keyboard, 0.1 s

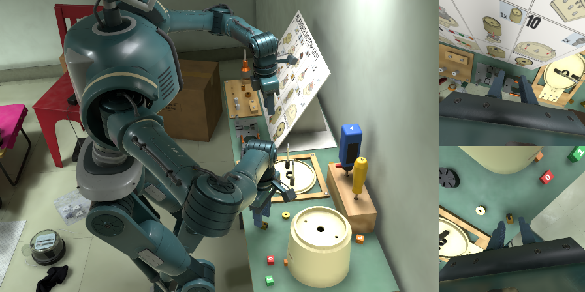R 44 890 802, 0 100 0, -54 0 -84, 30. L 93 812 1169, 8 100 1, 16 0 -99, 32. Base. Camera 1734, -4 63 77, 100 7 0

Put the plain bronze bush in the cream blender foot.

L> a6 f5 w22 q1 l1
